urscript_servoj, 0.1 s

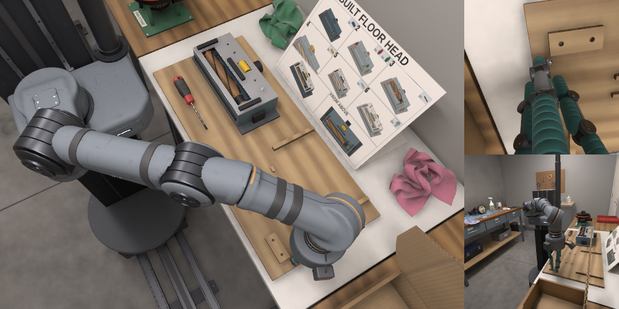R joints 4 -47 73 31 -27 91 70, 595 343 52, 0 0 -100, -81 -58 0, 26. Torso joints 790. Base. Camera 652 127 894, -39 22 -89, 49 87 0
servoj([0.0744, -0.8274, 1.2705, 0.5432, -0.4686, 1.5872, 1.2281])
rq_move(203)
set_torso([0.790])
set_base([0.000, 0.000, 0.0000])

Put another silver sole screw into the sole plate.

servoj([0.0683, -0.8202, 1.2882, 0.5312, -0.4655, 1.5806, 1.2818])
rq_move(223)
set_base([0.000, 0.000, 0.0002])
